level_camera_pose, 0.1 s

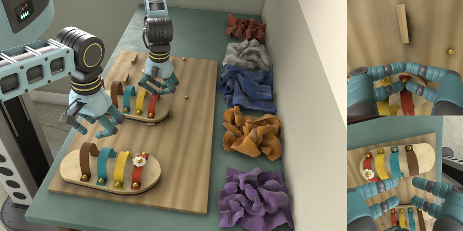R -160 522 485, 0 100 -1, -95 0 31, 20, tips 19 -18 109, 19 18 109, -19 18 109, -19 -18 109. L -24 627 765, 0 100 0, 96 0 -29, 0, tips 18 8 108, 19 -6 108, -19 -8 109, -19 9 109. Base. Camera 663, 3 69 72, 100 -4 0
R460631371500600499405500531020t500500500i500500500m500500500r500500500 L494657441500600500596500471000t500500500i500500500m500500500r500500500 B500500500

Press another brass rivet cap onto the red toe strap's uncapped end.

Rm500499500r500501500 L494659441i500501499m500502498r500498498
